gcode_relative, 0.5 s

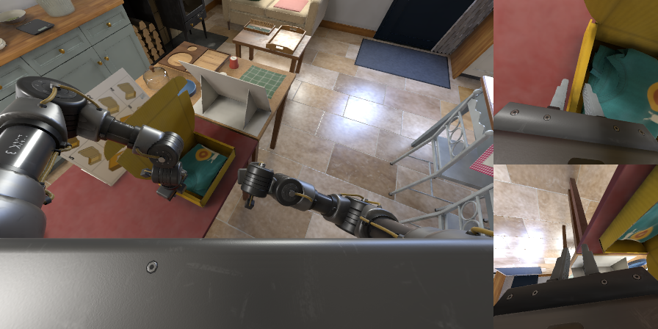R 428 -28 130, 53 0 -85, 0 100 0, 23. L 389 280 60, 11 23 -97, 90 -43 1, 29. Base. Head 0 60. Camera 117 0 739, 50 0 -87, 0 -100 0

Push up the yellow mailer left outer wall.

T2 G91 G1 X0.6 Y-0.1 Z-0.6 A0.0 B0.0 C0.0 S22.2
